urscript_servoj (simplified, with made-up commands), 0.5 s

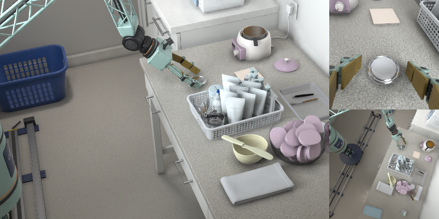R joints -33 69 94 -117 39 -21, 951 375 789, 73 -20 -65, -26 -97 0, 105. Torso joints 228. Camera 378 -1449 2098, 18 77 -61, 96 -27 -7
servoj([-0.5794, 1.2059, 1.6334, -2.0406, 0.6856, -0.3604])
rq_move(103)
set_torso([0.228])

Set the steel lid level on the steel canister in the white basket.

rq_move(161)
